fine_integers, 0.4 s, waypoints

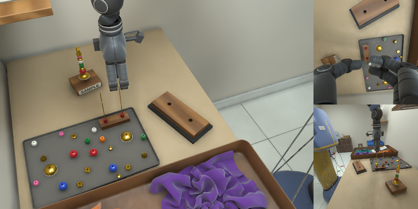R 815 -209 191, 0 1 -100, -9 100 1, 14, tips 0 -19 159, 15 18 160, -15 18 160. Base. Camera 787 453 820, -9 -66 -75, -99 13 1
81510,-20873,19124,-1362,31335,104,1446,0,-1916,15865,1517,1780,15976,-1517,1780,15976,0,0,0

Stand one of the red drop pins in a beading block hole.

82046,-20764,8613,-1362,31338,100,1416,0,-1901,15797,1517,1800,15975,-1517,1801,15975,-1,1,0
